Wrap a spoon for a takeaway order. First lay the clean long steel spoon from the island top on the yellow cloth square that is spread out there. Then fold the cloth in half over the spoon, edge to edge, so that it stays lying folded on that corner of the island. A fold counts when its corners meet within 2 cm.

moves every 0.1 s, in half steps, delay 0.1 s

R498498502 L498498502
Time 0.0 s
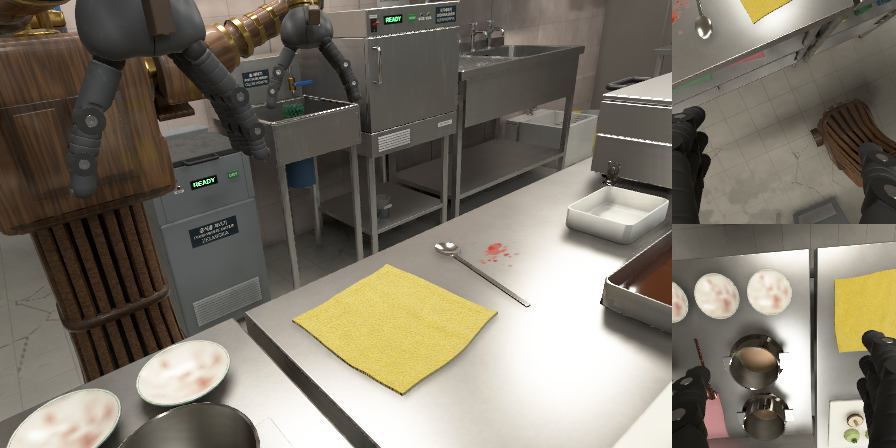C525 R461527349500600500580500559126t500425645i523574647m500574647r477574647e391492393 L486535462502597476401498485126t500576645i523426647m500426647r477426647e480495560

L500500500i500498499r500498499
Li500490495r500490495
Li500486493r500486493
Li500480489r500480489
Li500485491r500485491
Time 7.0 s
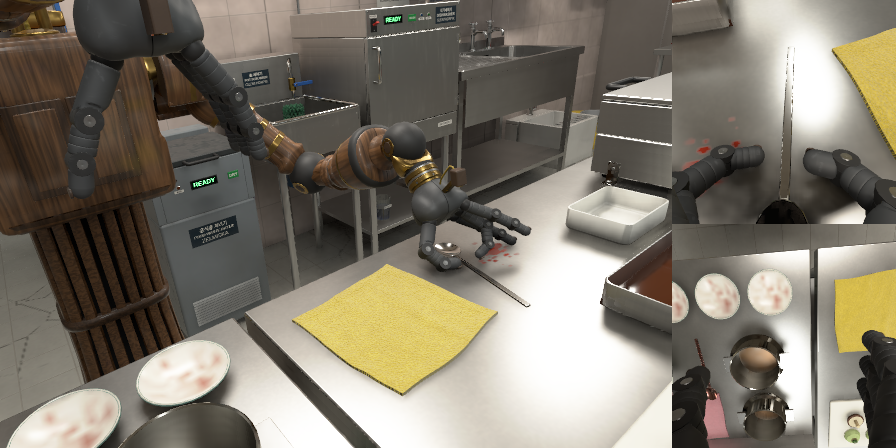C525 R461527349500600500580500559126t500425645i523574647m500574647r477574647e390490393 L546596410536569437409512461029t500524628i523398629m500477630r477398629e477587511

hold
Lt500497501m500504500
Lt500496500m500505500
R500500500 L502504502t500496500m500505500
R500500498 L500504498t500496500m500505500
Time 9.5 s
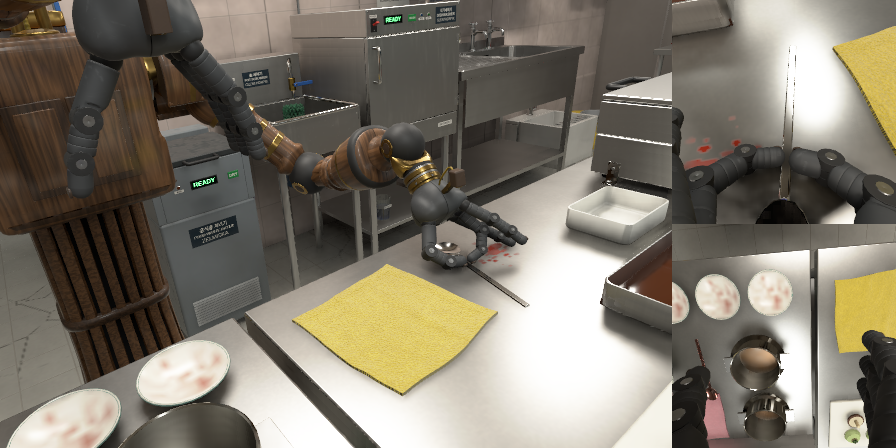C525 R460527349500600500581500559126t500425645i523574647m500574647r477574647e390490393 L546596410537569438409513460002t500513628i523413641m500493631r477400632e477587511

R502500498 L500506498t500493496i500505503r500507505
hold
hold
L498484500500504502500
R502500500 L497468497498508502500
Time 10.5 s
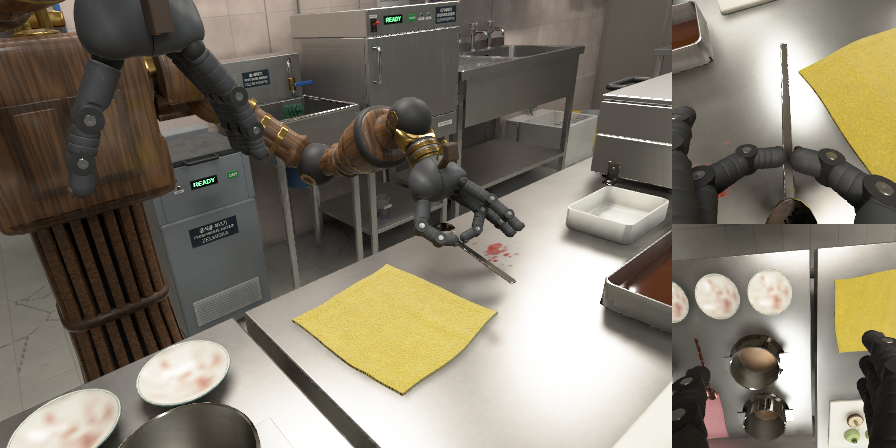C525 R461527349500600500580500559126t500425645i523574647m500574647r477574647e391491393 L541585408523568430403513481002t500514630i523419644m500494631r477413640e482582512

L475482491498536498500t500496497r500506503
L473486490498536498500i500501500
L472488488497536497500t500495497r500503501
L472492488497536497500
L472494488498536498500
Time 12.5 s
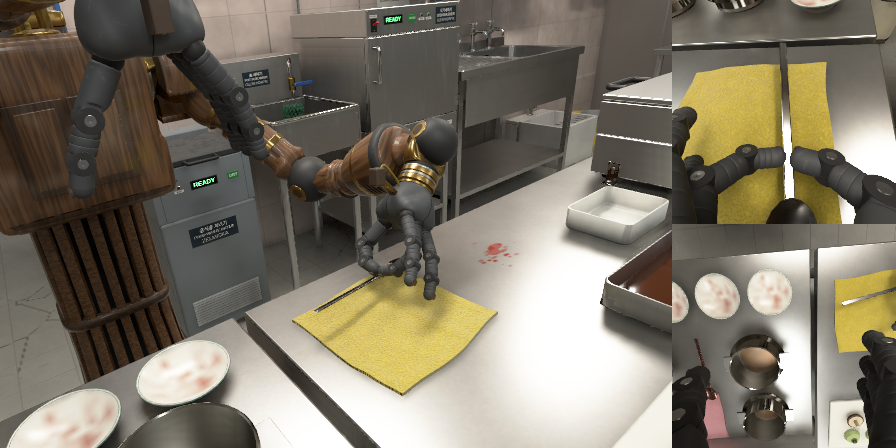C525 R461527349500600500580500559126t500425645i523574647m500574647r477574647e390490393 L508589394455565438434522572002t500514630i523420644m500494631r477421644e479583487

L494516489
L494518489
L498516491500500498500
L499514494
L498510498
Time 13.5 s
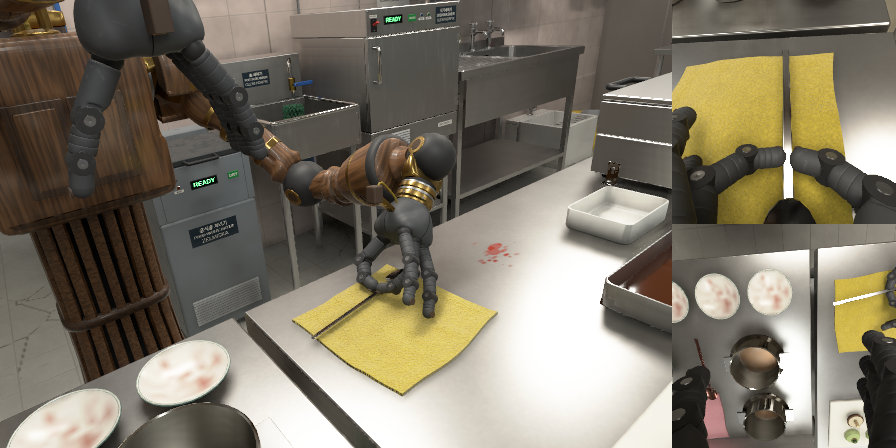C525 R461527349500600500580500559126t500425645i523574647m500574647r477574647e390490393 L507594392455565438434523572002t500514630i523420644m500494631r477420644e476584485

L500498500t500497497i500495498m500504496r500495498
L500496500t500503499i500486492m500494499r500485491
L500496500t500508501i500482488m500487500r500483490
L500494500t500509501i500486490m500486501r500486490
L500492500t500506500i500489491m500491500r500490492
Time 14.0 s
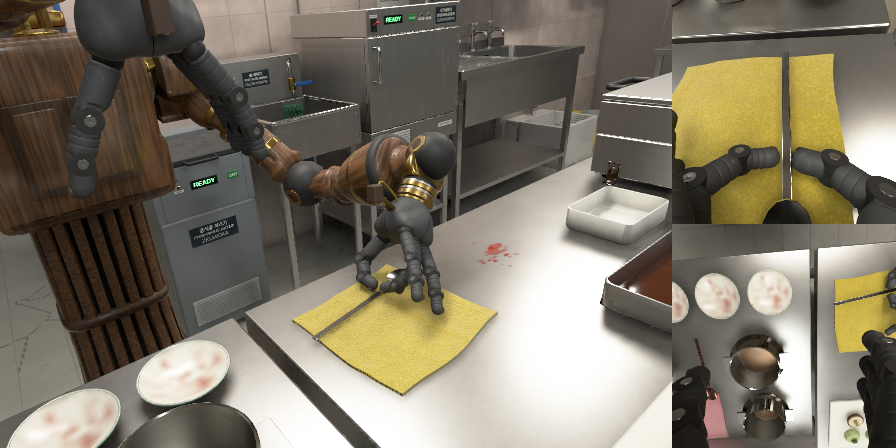C525 R461527349500600500580500559126t500425645i523574647m500574647r477574647e390490393 L507594391455565439434523572013t500517629i523406636m500486631r477405636e477584485

L500490500m500496500
L500480500502500500500
L501468496504500501500
L503462486508500502500r500499499
L507460479512500503500
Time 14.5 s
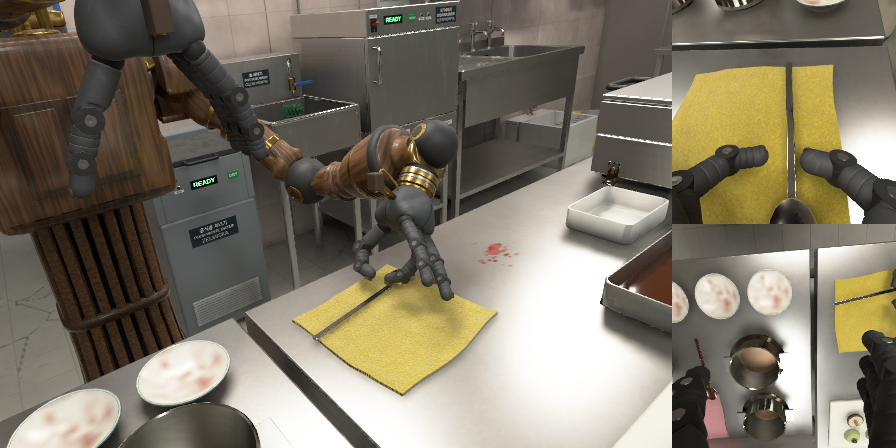C525 R461527349500600500580500559126t500425645i523574647m500574647r477574647e390490393 L507588391455566440434521572024t500522629i523398629m500480631r477398630e478582484

L509472479512500503500
L506484481510500502500
L502492490
hold
L500498502
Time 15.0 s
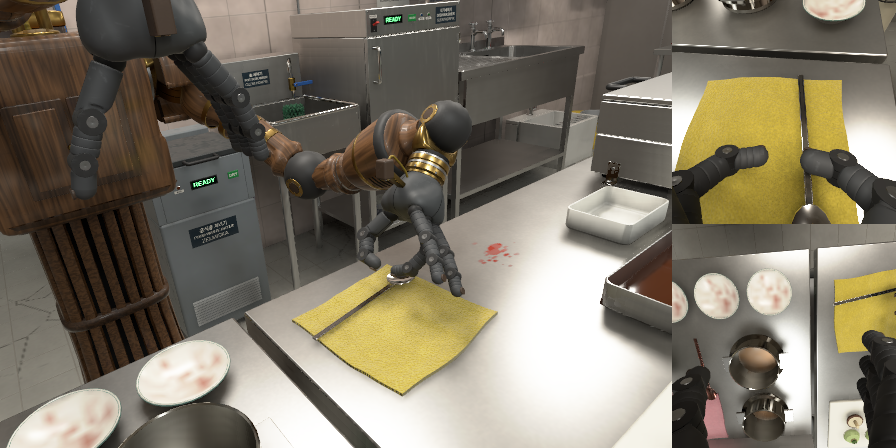C525 R461527349500600500580500560126t500425645i523574647m500574647r477574647e391490393 L509583387454570445434513573024t500522629i523398629m500480631r477397629e479576474

L498500498
hold
Lt500506507m500494506
Lt500520515m500477515
Lt500540517m500459516
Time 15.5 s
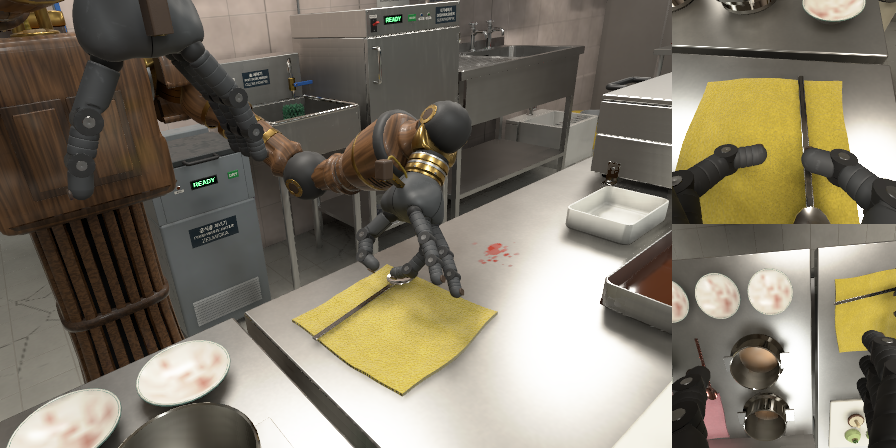C525 R461527349500600500581500559126t500425645i523574647m500574647r477574647e390490393 L509583386454570445434514574038t500528636i523398629m500472638r477397629e479576473

Lt500542511m500455509
R502500502 Lt500534502m500469501
Lt500520498m500485498
hold
hold
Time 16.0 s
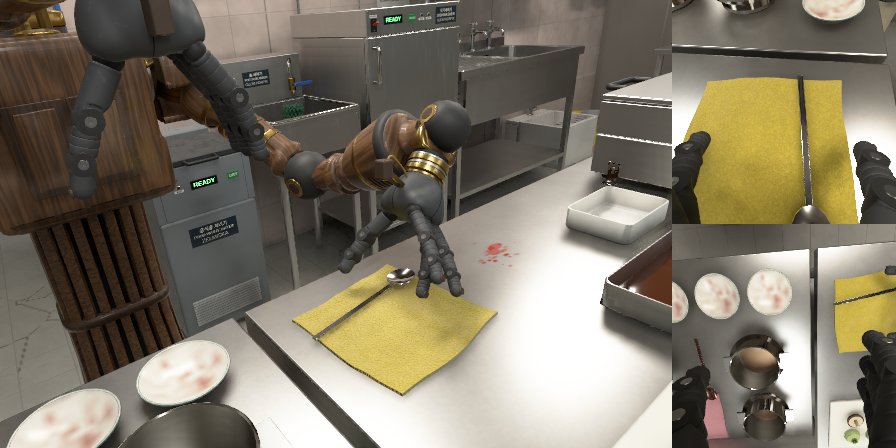C525 R461527349500600500580500559126t500425645i523574647m500574647r477574647e391490393 L509583386454570445434514574126t500573646i523398629m500427647r477397629e479576474

L501498484504492501500t500497499m500503499
L503498466508486502500t500489500m500512500
L506496454507484504500t500490499
L507496450507482504500t500491499m500511500
L507498450508480502500t500492499m500511499
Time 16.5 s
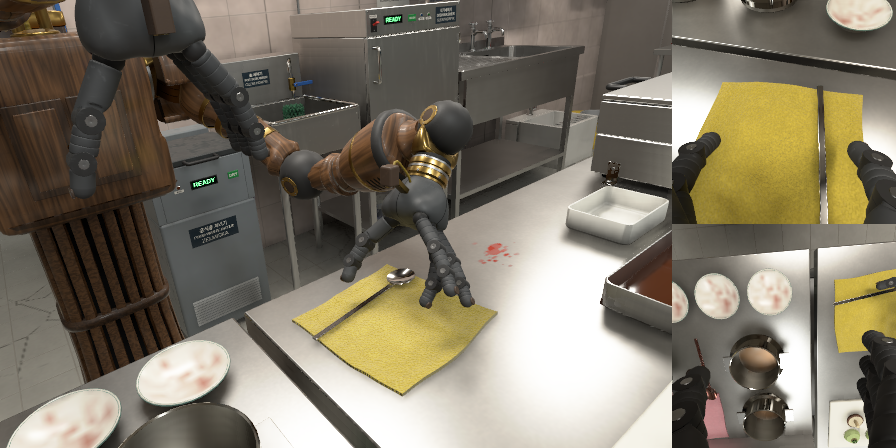C525 R461527349500600500580500559126t500425645i523574647m500574647r477574647e391490393 L510583379458571444426509567109t500565646i523398629m500438647r477397629e478573468

L506500452508482502500t500493500m500511500
L506500452508482502500t500494500m500511500
L507502450508482502500t500493500m500512500
L505506450508484502500t500492500m500512500
L506506452506486501500t500492500m500512500
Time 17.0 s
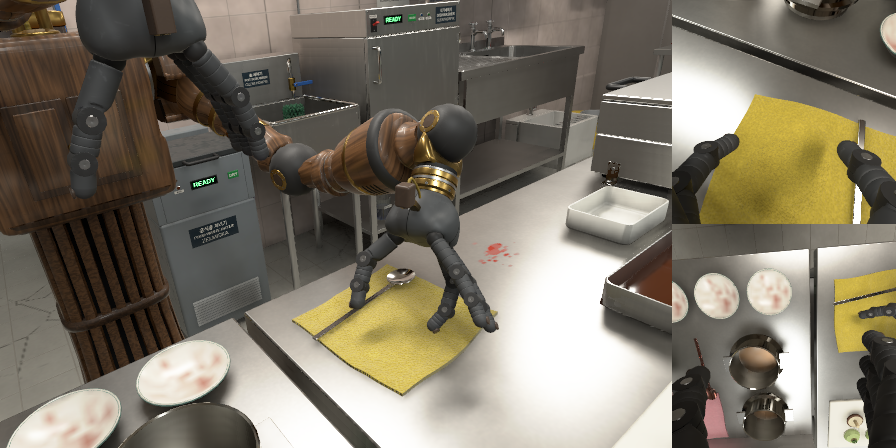C525 R461527349500600500580500559126t500425645i523574647m500574647r477574647e391490393 L512584363466575444415501553080t500554645i523398629m500457647r477397629e475565455

L506508454504488501500t500491500m500512500
L505510456504490501500t500491500m500512500
R500502500 L506514464t500491500m500512500
R500502498 L506514473500496500500t500491500m500505500
R500498502 L503508486t500491500m500505500
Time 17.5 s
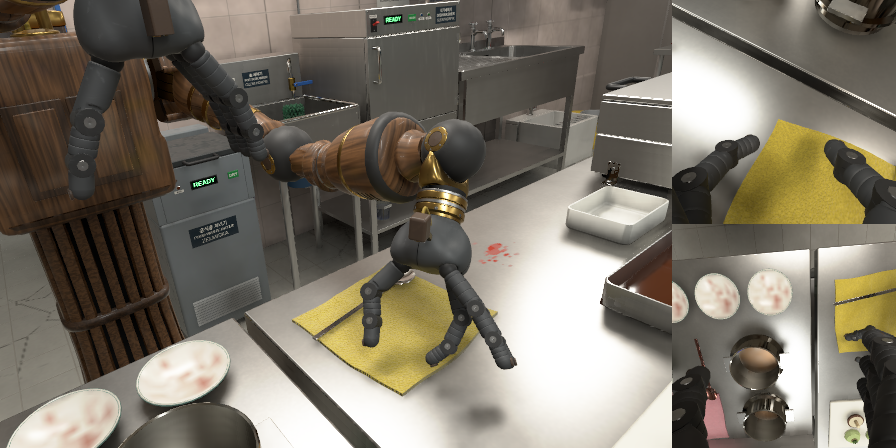C525 R461527349500600500580500559126t500425645i523574647m500574647r477574647e390491393 L513587353468577444412498547053t500544646i523398629m500473647r477397629e474556448

Lt500489500m500504500
Lt500488499
Lt500487499
Lt500494498i500501501m500509497r500501501
Lt500497500i500499500m500501500r500499500
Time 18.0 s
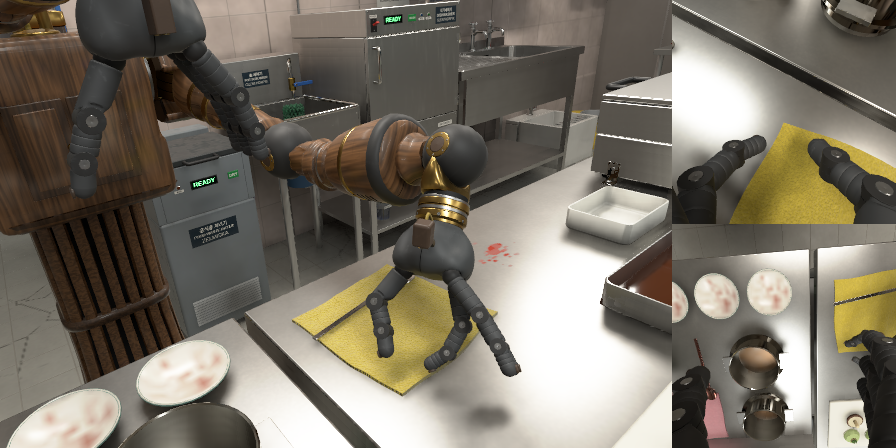C525 R461527349500600500580500559126t500425645i523574647m500574647r477574647e391491393 L514588352469577444411498546034t500529645i523398629m500477647r477397629e474555447

L498502502t500496499i500500501m500504499r500501501
L497510503t500491498i500505504m500510497r500505504
L497518503t500500501i500501500m500498500r500501500
R500498500 L500520502t500500501i500498498m500494502r500496496
L500518502i500498498r500492493
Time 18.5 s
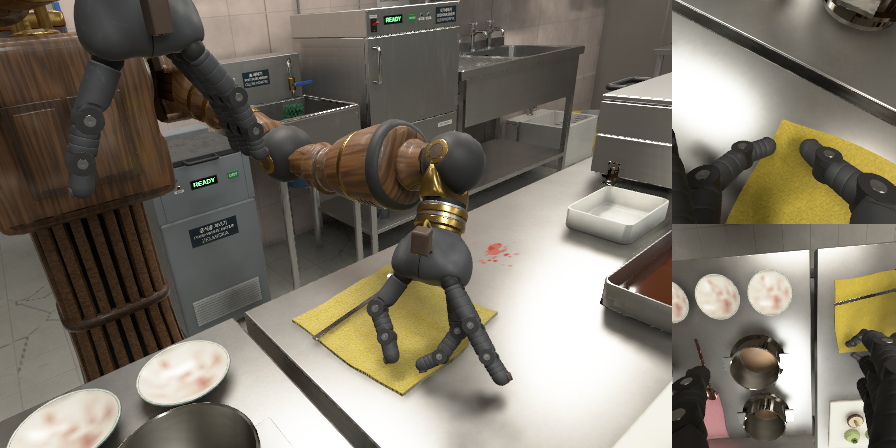C525 R461527349500600500580500559126t500425645i523574647m500574647r477574647e390489393 L514591352469577444411498546022t500524644i523403634m500483645r477403634e473556447

L500512502i500498498r500493494
L500506502i500497498m500498500r500496496
Li500497498r500499499
L500502500i500496497
Li500496497
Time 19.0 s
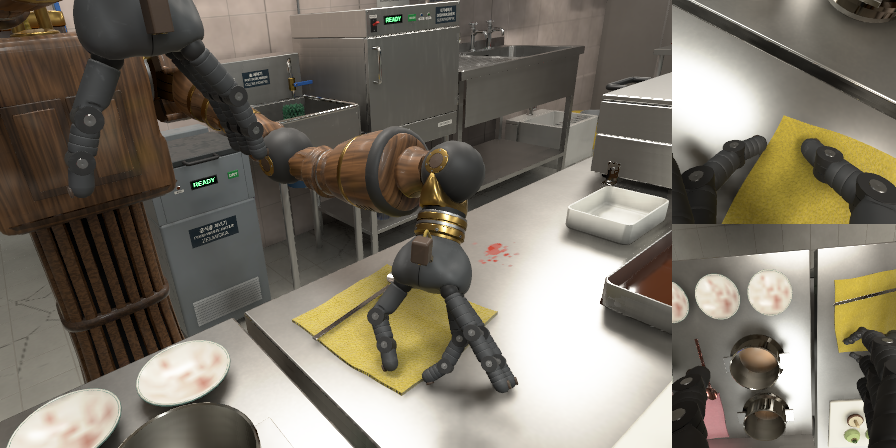C525 R461527349500600500580500559126t500425645i523574647m500574647r477574647e390490393 L514593353469576443411498546029t500524645i523401632m500477647r477397629e473557448

Lt500501500
L498502502t500495500m500505500
L495502503
L493502503m500505500
L491504504t500495500m500505500
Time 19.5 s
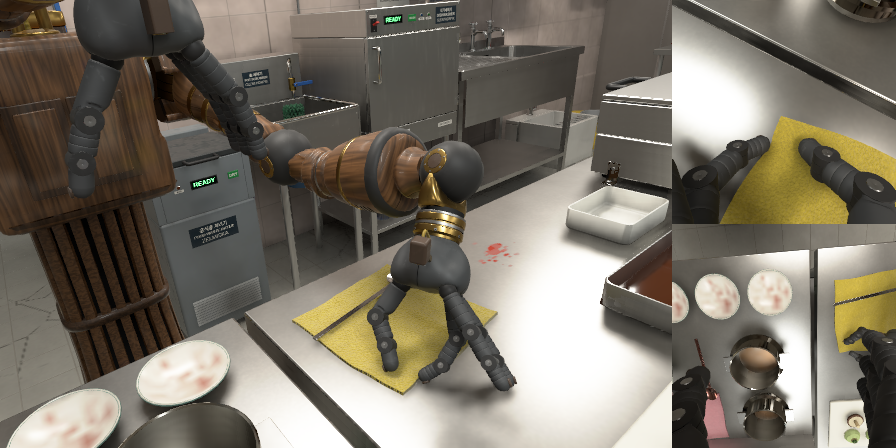C525 R461527349500600500580500559126t500425645i523574647m500574647r477574647e390490393 L513593353469576443411498546023t500521645i523399631m500481647r477397629e473558448

L491504504t500496500m500505500
R500500500 L491504504t500496500m500505500
L493506505t500497501m500505500
L493506505t500497501m500505500
L493506505t500497501m500505500
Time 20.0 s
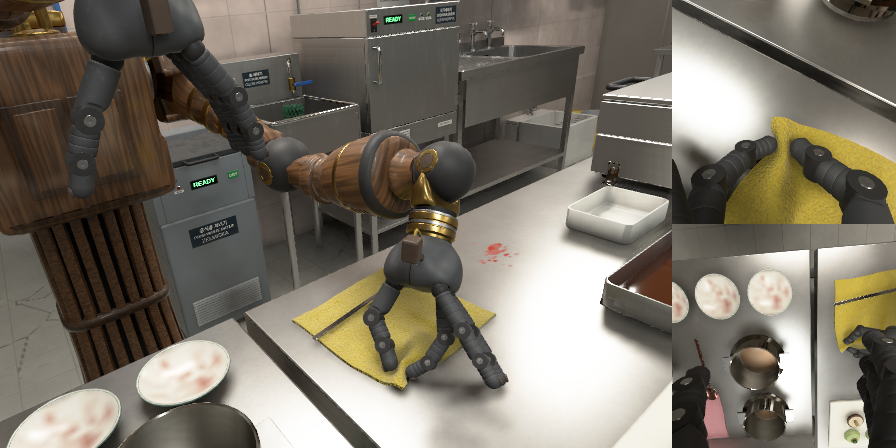C525 R461527349500600500580500559126t500425645i523574647m500574647r477574647e390490393 L511593354469576443411499546008t500513644i523399631m500487647r477397629e472562450

L495506503502502500500t500497501m500506500
Lt500497501m500506500
Lt500496500m500507499
Lt500495500m500509499
Lt500499499
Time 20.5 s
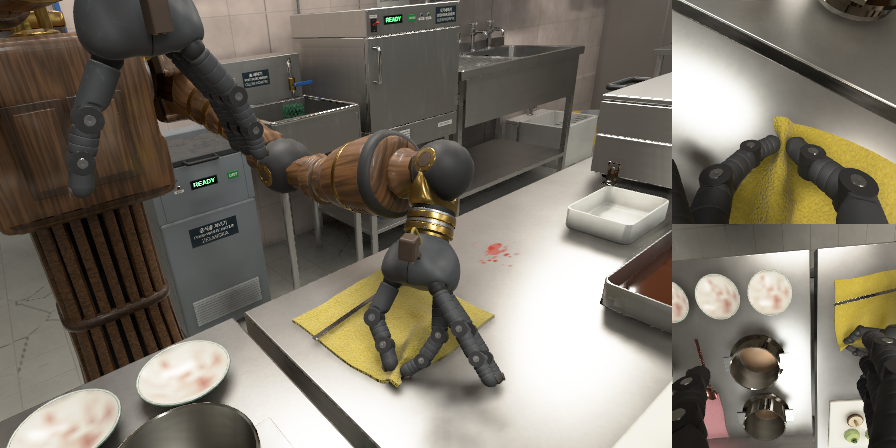C525 R461527349500600500580500559126t500425645i523574647m500574647r477574647e390490393 L511593355469576444412499547003t500510646i523399631m500490649r477397629e472562450

Lt500491496i500500499m500516492r500502502
Lt500482491i500502502m500529483r500505505
Lt500474486i500505504m500538474r500506505
L498508500i500506505r500507506
Li500507505r500506505
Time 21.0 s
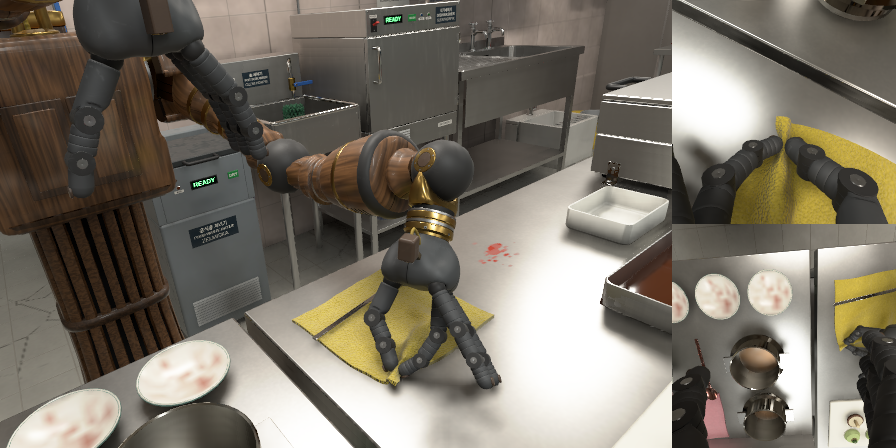C525 R461527349500600500580500559126t500425645i523574647m500574647r477574647e390490393 L511593354469577444412499547000t500510645i523403634m500492648r477400632e472563450

Lt500476487i500506505m500537476r500506505
L500500500500500500500i500505503r500508506
L497494503498504498500r500509506
L494490507497508495500r500508506
L492478510493510492500r500507504
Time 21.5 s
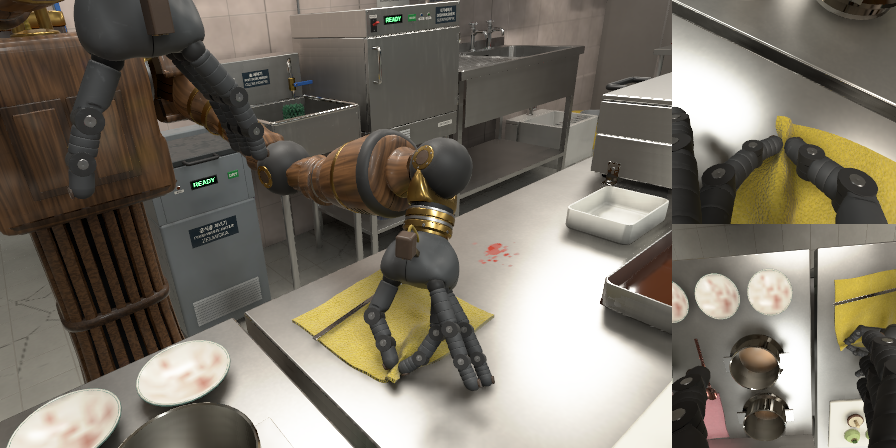C525 R461527349500600500580500559126t500425645i523574647m500574647r477574647e390490393 L510592355469577444413501549000t500510645i523415642m500492648r477408638e471563450

L488466516488514489500t500480490m500531481r500507504
L483460521485518486500t500486494i500496498m500523489
L478462526483518484500r500506503
L473466531481518482500t500484493m500526486r500506503
L468472536480520479500t500482491m500529483
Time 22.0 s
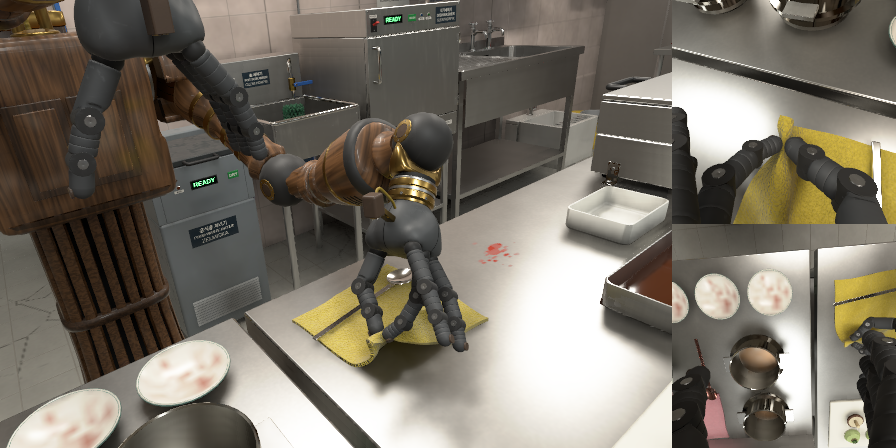C525 R461527349500600500580500559126t500425645i523574647m500574647r477574647e390490393 L506583360471573438422519559001t500510645i523413641m500491648r477417643e470571455

L465480539478518479500t500480490m500532481r500504502
L460490543476516478500t500478488m500535478
L455502546476516478500t500476486m500537475
L453514547478514481500
L456524542483510486500t500476487
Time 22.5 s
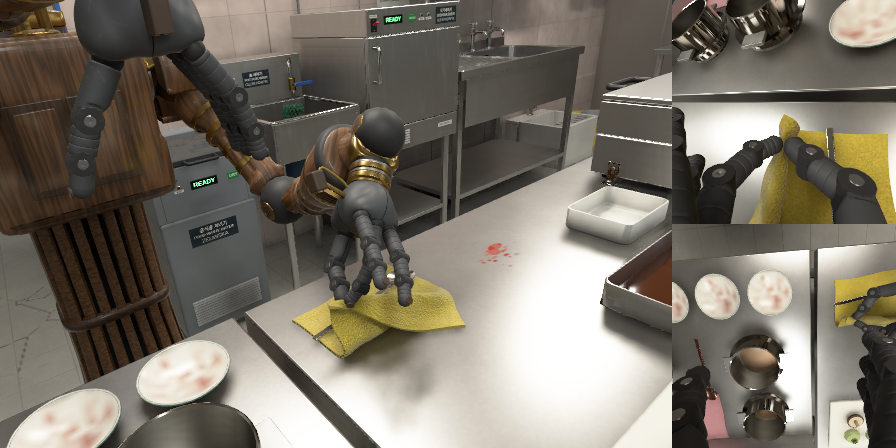C525 R461527349500600500580500559126t500425645i523574647m500574647r477574647e390490393 L495580372475564427439548563000t500509645i523412641m500492648r477422645e466587470

L466530534488506491500
L476530524493504494500t500478488m500535478r500501500
L484526515t500484492i500501500m500527485r500502500
L492516507t500488495m500521490
Li500502501
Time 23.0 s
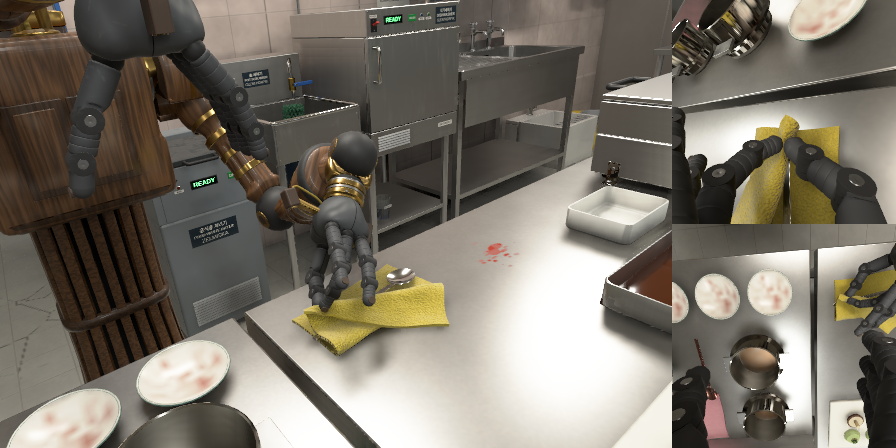C525 R461527349500600500580500559126t500425645i523574647m500574647r477574647e390490393 L488588379477560423445557561000t500509645i523413641m500492648r477424646e460597484

Li500504502r500499500
Li500505502
L500500502
L494500509i500504502
L486500517498502500500i500504502
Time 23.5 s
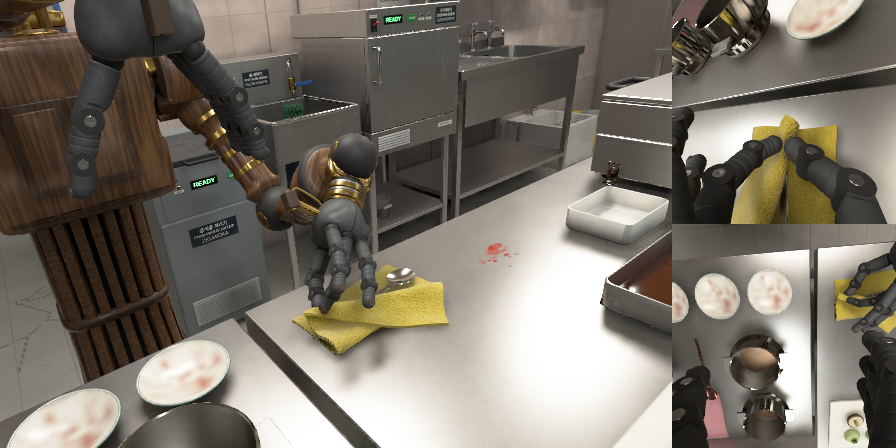C525 R461527349500600500580500559126t500425645i523574647m500574647r477574647e390490393 L488588379476560423445557561000t500509645i523419643m500491648r477423645e460597484

L486500519
L486500517
L492500510
L497500503
hold
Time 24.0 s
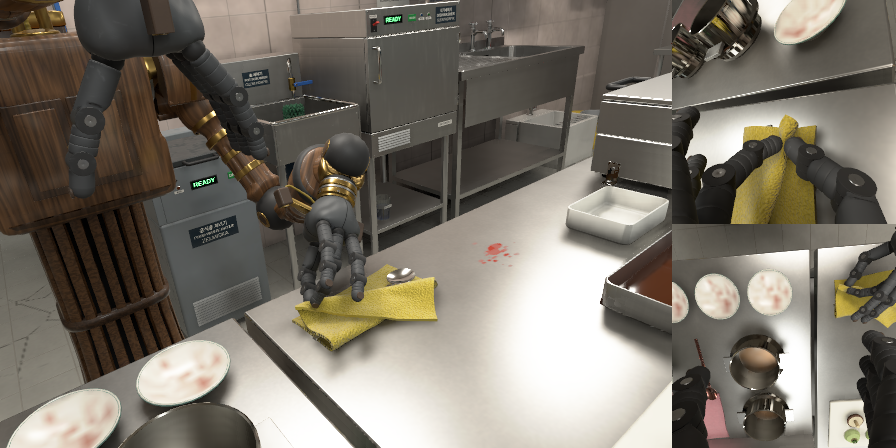C525 R461527349500600500580500559126t500425645i523574647m500574647r477574647e390490393 L485588383476559423445557561000t500509645i523422645m500491648r477423645e459599489

hold
hold
L500496502m500521490r500499500
Lt500494496i500495497m500514492r500494497
L498496500t500506499i500486492m500498497r500486492
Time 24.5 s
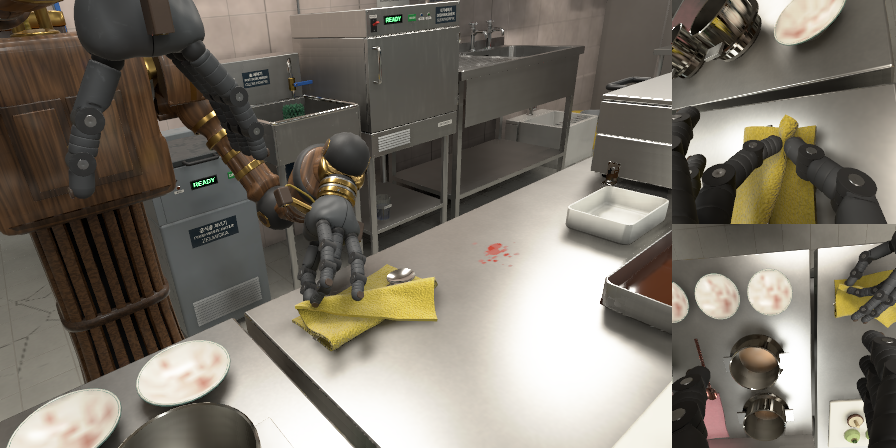C525 R461527349500600500580500559126t500425645i523574647m500574647r477574647e390490393 L485588383476559423445557561000t500509645i523422645m500491648r477422645e459599489

L498494500t500515499i500480488m500487498r500482489
Lt500516500i500485491m500484499
L500496502i500488491r500488491
L500496502t500506500m500494500r500492493
L500494502500498500500
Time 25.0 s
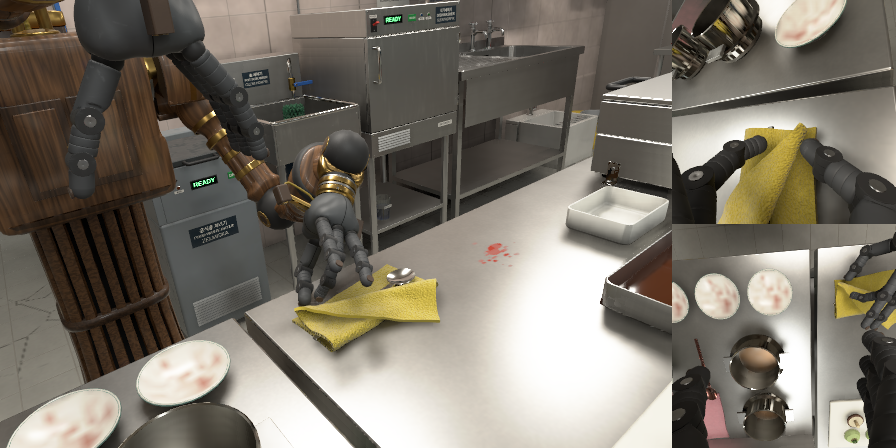C525 R461527349500600500580500559126t500425645i523574647m500574647r477574647e390490393 L485587383476559423445557561030t500525645i523400632m500477646r477402633e460599489

L499486504501492504500i500498498
L499476504502484509500
L505472505504476511500i500498498
L509472504503472513500
L516476503503470515500
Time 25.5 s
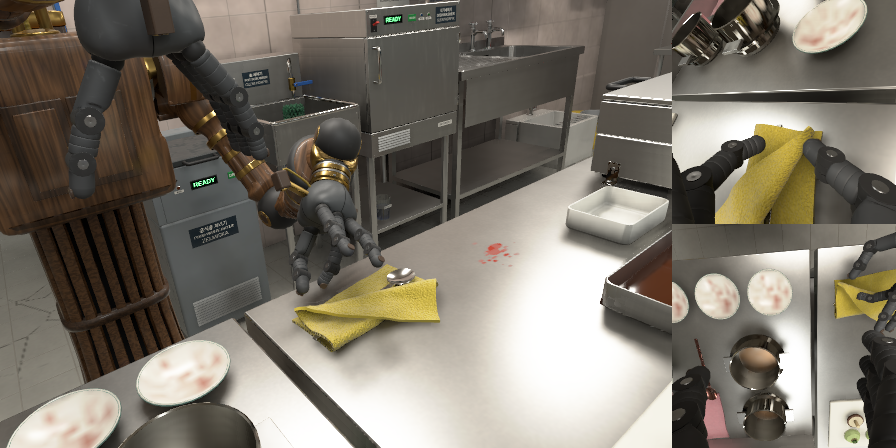C525 R461527349500600500580500559126t500425645i523574647m500574647r477574647e390490393 L486582384483559421433552553032t500526645i523400631m500476646r477398629e460598489

L520478502505468515500
L524482503505468515500
L526486502503470515500
L529488500503470515500
L531490500505468515500
